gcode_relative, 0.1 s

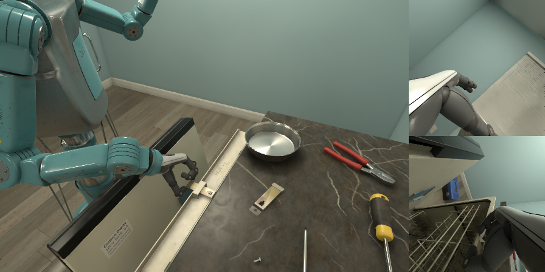R 362 -427 2, 40 -37 -84, 72 70 3, 18, tips 17 24 106, 17 70 108, 6 44 74. L 566 111 507, 1 -100 9, -100 -2 -8, 96, tips 15 12 123, 21 -106 124, 4 -106 125. Camera 293 -885 546, 19 76 -62, 96 -28 -4

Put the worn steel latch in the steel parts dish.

T1 G91 G1 X0.0 Y0.0 Z0.0 A0.0 B0.0 C0.0 S14.4
T1 M100 (thumb) 0.0 1.5 0.0
T1 M100 (index) -0.8 -1.4 -0.2
